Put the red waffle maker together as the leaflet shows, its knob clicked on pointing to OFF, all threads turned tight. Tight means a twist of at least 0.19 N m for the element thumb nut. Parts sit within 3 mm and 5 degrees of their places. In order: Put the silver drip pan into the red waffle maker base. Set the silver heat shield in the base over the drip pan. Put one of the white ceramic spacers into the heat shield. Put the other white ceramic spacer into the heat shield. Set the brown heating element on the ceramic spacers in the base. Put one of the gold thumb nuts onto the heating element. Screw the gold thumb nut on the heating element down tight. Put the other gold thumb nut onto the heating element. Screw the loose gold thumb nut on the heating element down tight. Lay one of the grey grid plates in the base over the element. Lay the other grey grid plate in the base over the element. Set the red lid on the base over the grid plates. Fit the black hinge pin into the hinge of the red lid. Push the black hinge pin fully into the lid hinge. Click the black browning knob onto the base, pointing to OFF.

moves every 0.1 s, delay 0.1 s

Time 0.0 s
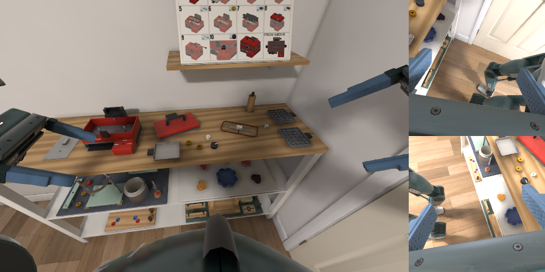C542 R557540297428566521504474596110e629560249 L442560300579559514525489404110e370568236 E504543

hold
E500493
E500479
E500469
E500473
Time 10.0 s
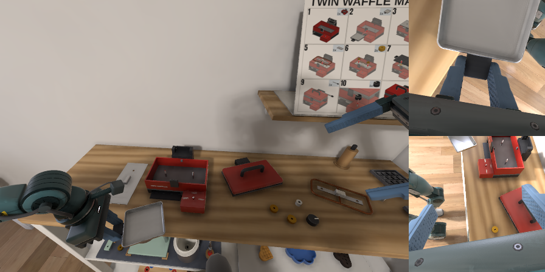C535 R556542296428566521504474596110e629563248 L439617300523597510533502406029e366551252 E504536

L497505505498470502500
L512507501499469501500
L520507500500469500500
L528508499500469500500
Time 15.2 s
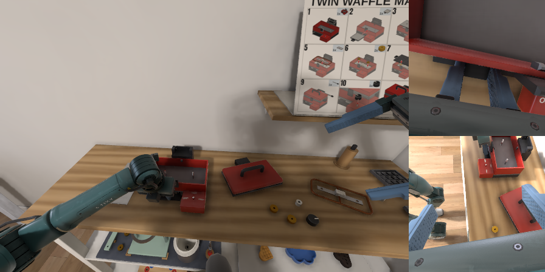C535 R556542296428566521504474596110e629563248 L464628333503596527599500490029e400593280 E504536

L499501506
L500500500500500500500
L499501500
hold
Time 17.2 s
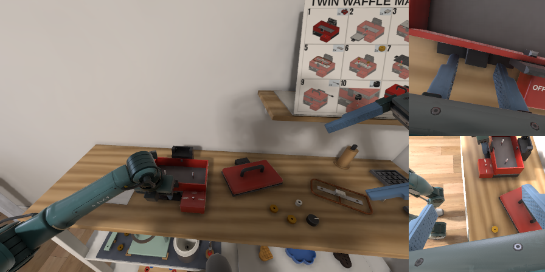C535 R557543296428566521504474596110e629563248 L464622330503596527600499491046e399592281 E504536

L465483493501500499500
L449489504503500498500
L443491517505500499500
L445491528506500500500
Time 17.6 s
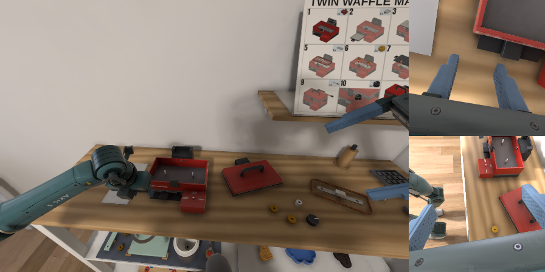C535 R557543296428566521504474596110e629563248 L446615330505596529600498491046e385581274 E504536

L451491538506499500500
L457492544505499501500
L468501538504499501500
L482514526
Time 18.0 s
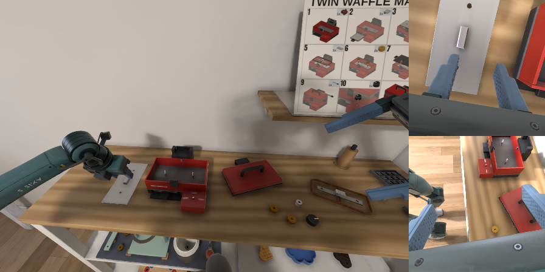C535 R557543296428566521504474596110e629563248 L426612346504593536600499492046e377572268 E504536

L493516513501500501500
hold
hold
hold
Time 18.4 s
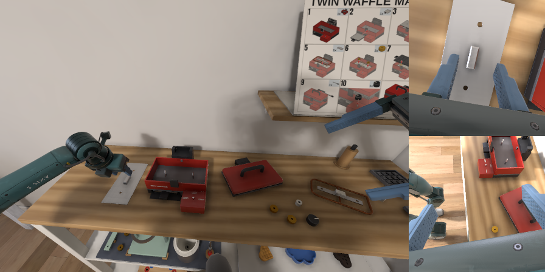C535 R556543296428566521504474596110e629563248 L423617351503593537600500492046e378574269 E504536

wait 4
L501500500
hold
hold
L498513504500501500490
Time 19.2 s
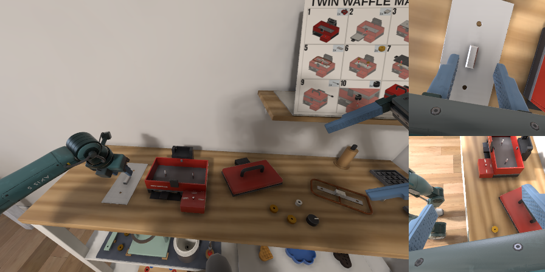C535 R557543296428566521504474596110e629563248 L423617351503593537600500492046e378574269 E504536

L496525507
L497528506500501500500
L499523504
L500514502
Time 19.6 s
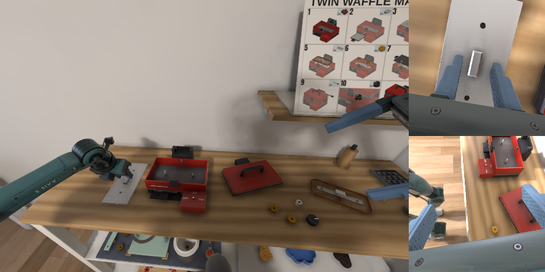C535 R557543296428566521504474596110e629563248 L422625353504593537600500491036e380576269 E504536

hold
hold
hold
L500500500500500500464
hold
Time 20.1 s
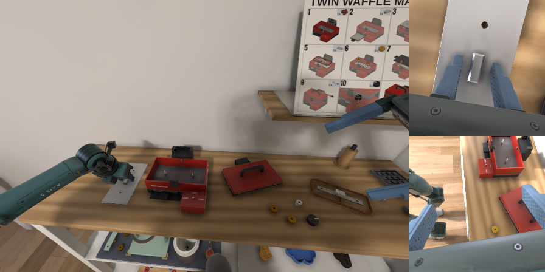C535 R557543296428566521504474596110e629563248 L422629354504593537600500491036e380578269 E504536

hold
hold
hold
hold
